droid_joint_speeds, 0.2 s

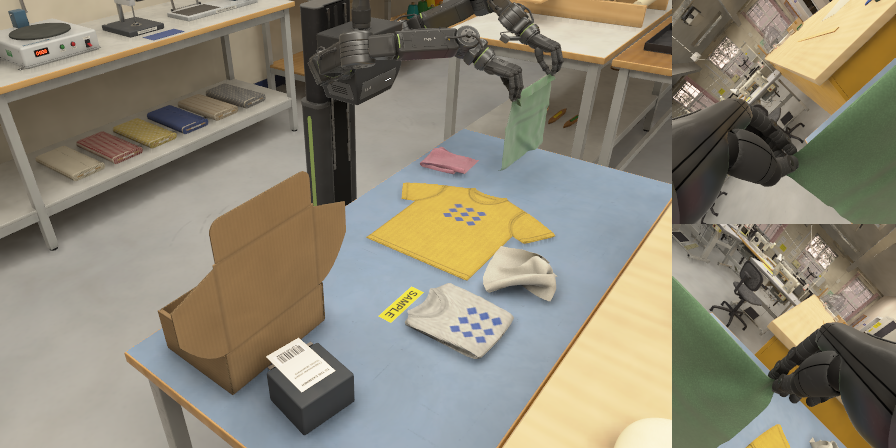R joints 121 32 -111 87 71 -48 58, 671 -109 277, 33 6 -94, 93 16 34, 0, tips 10 39 104, 19 46 107, 2 39 106, -10 39 102, -23 40 91. L joints 121 33 -111 87 68 -52 62, 672 122 277, 34 -3 -94, -94 8 -34, 0, tips 13 -36 103, 18 -48 105, 3 -46 104, -10 -41 102, -24 -44 92. Torso joints 616. Base. Camera 1308 -1591 882, -56 63 -55, 76 64 -4

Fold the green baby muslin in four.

[-0.10, -0.11, 0.03, -0.29, 0.10, 0.07, -0.20, 1.00, 0.000, 0.000, 0.000, 0.000, 0.000, 0.000, 0.000, 0.000, 0.000, 0.000, 0.000, 0.000, 0.000, 0.000, 0.000, -0.09, -0.12, 0.03, -0.29, 0.08, 0.07, -0.17, 1.00, 0.000, 0.000, 0.000, 0.000, 0.000, 0.000, 0.000, 0.000, 0.000, 0.000, 0.000, 0.000, 0.000, 0.000, 0.000, 0.000, 0.000, 0.000, 0.00]
